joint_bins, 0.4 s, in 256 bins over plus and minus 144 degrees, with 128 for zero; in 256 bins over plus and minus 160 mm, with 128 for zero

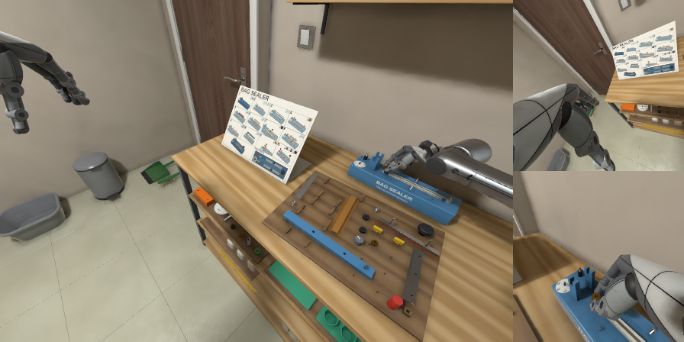R joints 44 71 -49 85 73 -35 54, 760 -457 85, 18 48 -86, 95 -31 2, 3, tips 16 36 134, 17 64 135, 7 47 72, -11 44 63. L joints 53 112 -18 131 102 -76 48, 472 399 414, 0 0 -100, -100 0 0, 104, tips 9 10 133, 25 -112 135, 6 -113 135, -11 -113 131. Torso joints 660. Base. Camera 139 5 569, 76 5 -65, 6 -100 0

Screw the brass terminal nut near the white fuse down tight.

123 121 134 135 93 104 171 0 128 128 128 128 127 128 128 128 126 128 129 127 128 128 128 128 128 128 128 255 128 128 128 128 128 128 128 128 128 128 128 128 129 128 128 128
